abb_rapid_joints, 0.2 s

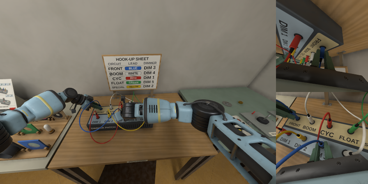R joints 95 10 -97 84 43 -56 60, 575 72 102, 55 32 -77, 50 -87 0, 15. L joints 95 36 -91 54 123 -54 -66, 662 242 104, 26 -58 -77, 92 39 1, 14. Torso joints 467. Base. Camera 157 -8 601, 80 -7 -60, -8 -100 0
T_ROB_R: MoveAbsJ [94.7,9.7,-96.8,84.2,43.1,-55.5,60.3], vmax, fine, tool0;
T_ROB_R: g_MoveTo 14.6;
T_ROB_L: MoveAbsJ [95.0,36.4,-91.2,53.5,123.0,-53.6,-65.6], vmax, fine, tool0;
T_ROB_L: g_MoveTo 14.5;
Set_torso [467.2];
Set_base [0.0,0.0,0.0];

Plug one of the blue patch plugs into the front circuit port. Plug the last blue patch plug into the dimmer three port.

T_ROB_R: MoveAbsJ [94.3,9.0,-97.3,82.3,44.2,-54.8,59.3], vmax, fine, tool0;
T_ROB_R: g_MoveTo 0.0;
T_ROB_L: MoveAbsJ [94.4,35.2,-91.4,51.4,122.9,-54.1,-66.6], vmax, fine, tool0;
T_ROB_L: g_MoveTo 0.3;
Set_torso [465.8];
